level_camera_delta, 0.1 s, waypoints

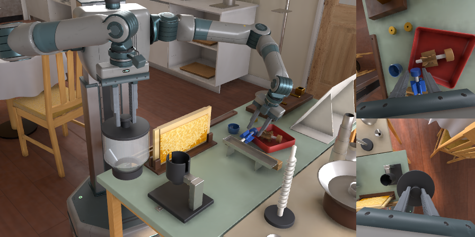R -133 475 877, 0 100 0, -88 0 -47, 35. L 369 795 1402, -26 94 22, 71 34 -62, 45. Base. Camera 849, 1 47 88, 100 -3 0

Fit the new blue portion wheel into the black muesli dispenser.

R499499500500501500490 L497509503500500500500 B500500500
